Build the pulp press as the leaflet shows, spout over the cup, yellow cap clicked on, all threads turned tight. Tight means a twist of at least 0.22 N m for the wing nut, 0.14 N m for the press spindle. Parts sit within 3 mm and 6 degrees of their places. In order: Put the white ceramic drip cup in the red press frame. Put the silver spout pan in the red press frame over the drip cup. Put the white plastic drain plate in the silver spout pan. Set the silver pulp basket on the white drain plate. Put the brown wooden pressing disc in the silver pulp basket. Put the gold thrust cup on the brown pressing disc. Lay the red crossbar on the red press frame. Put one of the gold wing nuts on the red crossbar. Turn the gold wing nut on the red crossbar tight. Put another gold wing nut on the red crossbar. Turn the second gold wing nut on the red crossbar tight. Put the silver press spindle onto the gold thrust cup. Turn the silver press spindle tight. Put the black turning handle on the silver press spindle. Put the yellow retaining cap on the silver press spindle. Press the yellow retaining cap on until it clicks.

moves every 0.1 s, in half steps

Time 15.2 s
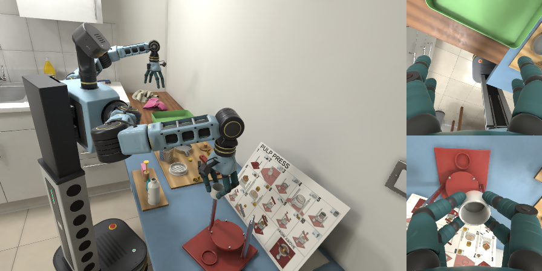C526 R522612385500600502426498568020t519482630i519518630m481518631r481482630e447573381 L432592607500600500575500434112t519566631i519434631m481434631r481566631e361558586

R495606422496508500500e487530493
R496618455e492536493
R496624479e490538494
R496624493
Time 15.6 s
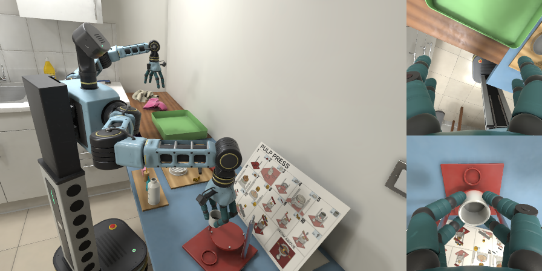C526 R522629375499600501429499570020t519482630i519518630m481518631r481482630e446578380 L432592607500600500575500434112t519566631i519434631m481434631r481566631e361558586

R496624497
R496620500
R496610500
R496594500e506528499
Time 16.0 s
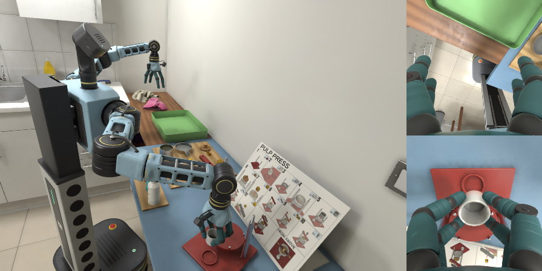C526 R522646375499600500429499570020t519482630i519518630m481518631r481482630e446583380 L432592607500600500575500434112t519566631i519434631m481434631r481566631e361558586

R496562500
R497532499
R497512499
Rt499508498i501486495m501485494r501514495
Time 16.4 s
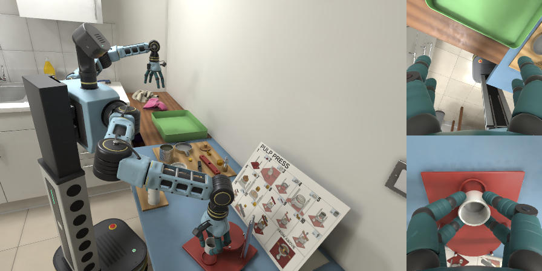C526 R521656375499600500429499570020t519482630i519518630m481518631r481482630e447586380 L432592607500600500575500434112t519566631i519434631m481434631r481566631e361558586

Rt499506499i501488496m501488496r501511496
Ri501489496m501488496r501511496
Ri501489496m501488496r501512496
Ri501489497m501488496r501512496
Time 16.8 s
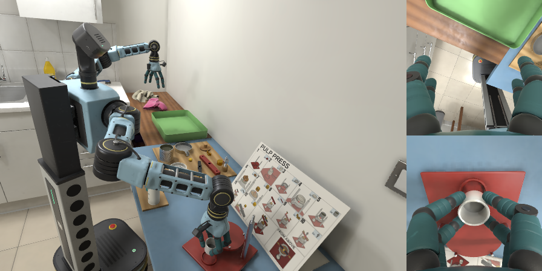C526 R521657375499600500429500570021t519481631i519518630m481518631r481481631e447586380 L432592607500600500575500434112t519566631i519434631m481434631r481566631e361558586

R496496502i501489497m501488496r501512496
Ri501489496m501488496r501512496
hold
hold
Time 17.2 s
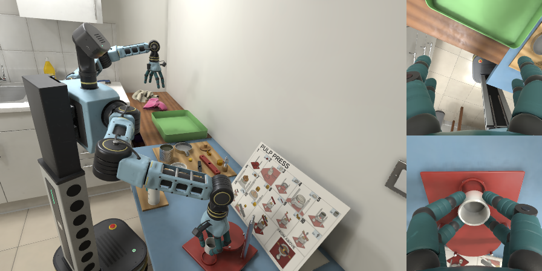C526 R521656375499600500429500570021t519481631i519518631m481518631r481481631e447586380 L432592607500600500575500434112t519566631i519434631m481434631r481566631e361558586

hold
R496500497
R496502496
R495502494
R495504494
